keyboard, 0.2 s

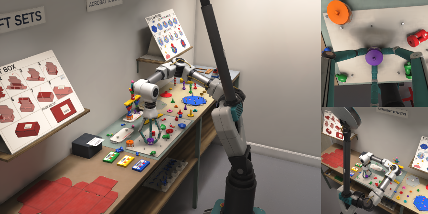R -53 981 1768, 0 100 0, 86 0 50, 36, tips 0 -25 199, 21 12 199, -22 13 199. Camera 1002, 0 40 91, 100 0 0

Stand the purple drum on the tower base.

> a10 r13 w10 e1 x15
